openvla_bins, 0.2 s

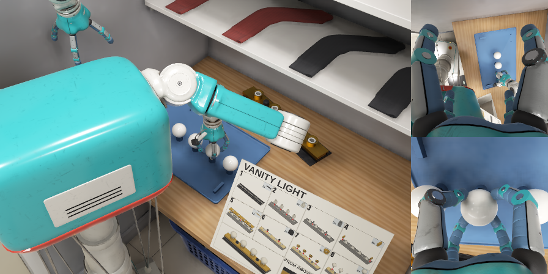R 25 43 1447, 2 70 71, -10 -71 70, 45, tips 0 -29 123, 29 0 123, 0 30 123, -29 0 123. L -324 -258 1109, -2 36 93, 4 -93 36, 126, tips 0 73 123, 73 0 123, 0 -73 123, -73 0 123. Base. Camera 1157, 2 -68 -73

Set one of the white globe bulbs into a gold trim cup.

128 114 119 133 140 134 62 128 128 128 128 128 128 128 128 128 128 128 128 128 128 128 128 128 128 255 128 128 128 128 128 128 128 128 128 128 128 128 128 128 128
